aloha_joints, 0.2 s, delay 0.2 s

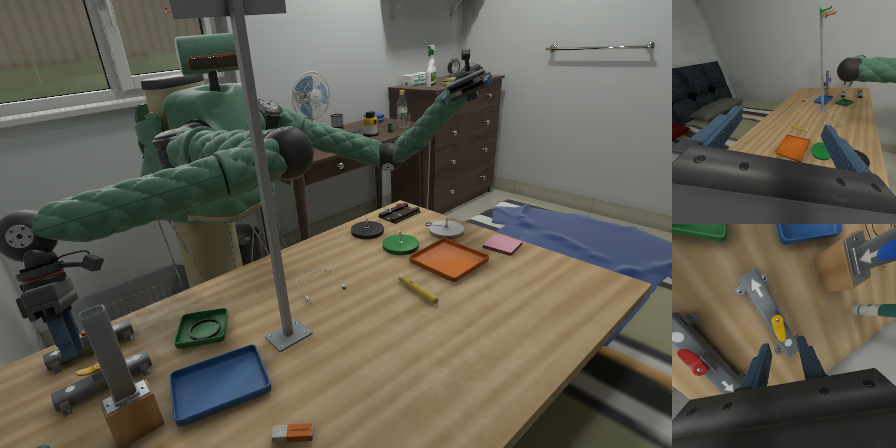R joints 98 15 90 112 -75 -89 4, 384 -880 89, 31 -18 -93, 69 -63 35, 36. L joints 63 23 -25 86 112 -69 118, 891 66 368, 6 -100 -7, -92 -2 -39, 110. Torso joints 505. Base. Camera 1073 -1185 555, -40 81 -42, 91 41 -8
[1.104, 0.408, -0.442, 1.505, 1.948, -1.212, 2.051, 1.00, 1.709, 0.266, 1.569, 1.951, -1.309, -1.545, 0.064, 0.33, 0.505, 0.000, 0.000, 0.000]

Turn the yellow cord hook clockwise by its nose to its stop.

[1.104, 0.409, -0.442, 1.506, 1.948, -1.212, 2.052, 1.00, 1.674, 0.267, 1.610, 1.923, -1.320, -1.504, 0.207, 0.33, 0.505, 0.000, 0.000, 0.000]
